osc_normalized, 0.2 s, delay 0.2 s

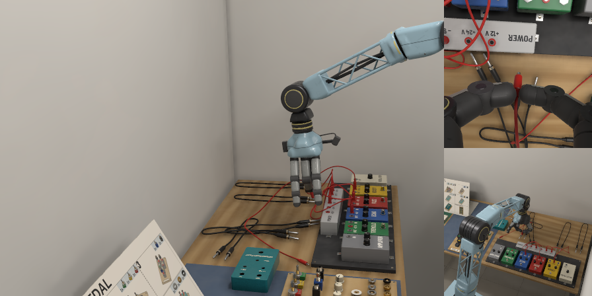R 670 -25 144, -13 1 -99, -16 99 3, 2, tips 0 -14 158, 30 99 174, 0 11 160, -30 98 175. Base. Camera 241 1500 722, 41 -87 -27, -91 -41 -5

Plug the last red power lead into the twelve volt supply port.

[-0.130, -0.108, -0.107, 0.016, -0.147, 0.001, 1.00, 0.000, 0.000, 0.000, 0.000, 0.000, 0.000, 0.000, -0.007, -0.005, 0.000, -0.006, -0.001, 0.000, 0.000, 0.000]
